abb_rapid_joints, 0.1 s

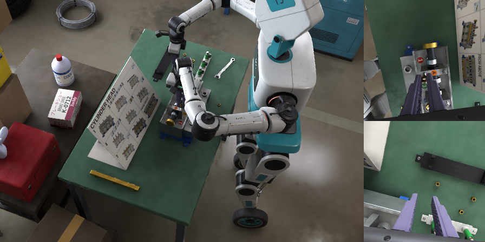R joints 79 47 -84 96 -97 89 -124, 486 -246 922, -1 0 -100, -13 -99 0, 32. L joints 101 23 -96 99 100 -86 150, 433 61 1005, -1 0 -100, 97 -26 0, 12. Torso joints 402. Base. Camera 401 1168 2517, 1 -56 -83, -100 -8 4
T_ROB_R: MoveAbsJ [79.5,47.3,-83.8,95.5,-96.9,89.3,-124.4], vmax, fine, tool0;
T_ROB_R: g_MoveTo 32.3;
T_ROB_L: MoveAbsJ [100.6,23.4,-96.2,99.2,99.7,-86.4,150.0], vmax, fine, tool0;
T_ROB_L: g_MoveTo 12.1;
Set_torso [402.1];
Set_base [0.0,0.0,0.0];

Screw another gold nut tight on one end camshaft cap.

T_ROB_L: MoveAbsJ [100.0,23.5,-96.5,99.7,98.9,-85.8,150.3], vmax, fine, tool0;
T_ROB_L: g_MoveTo 0.4;
